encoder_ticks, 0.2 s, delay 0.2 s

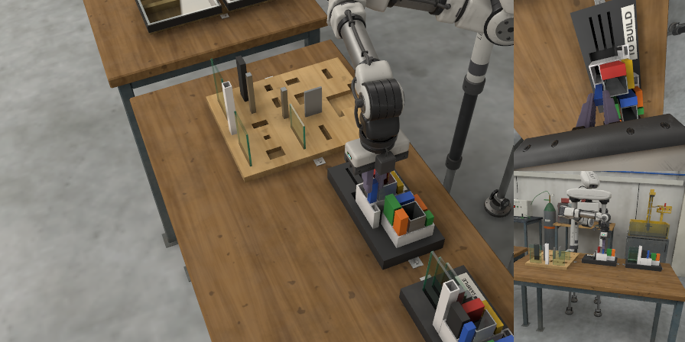R joints 34 106 -88 106 106 -87 -11, 691 166 119, 1 0 -100, -99 13 -1, 14. Torso joints 627. Base. Camera 1192 811 1071, -25 -62 -74, -89 45 -8
2438,3255,1046,3257,3250,1056,1924,14,627,0,0,2048

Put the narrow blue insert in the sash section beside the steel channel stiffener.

2438,3255,1046,3257,3250,1056,1924,24,627,0,0,2048
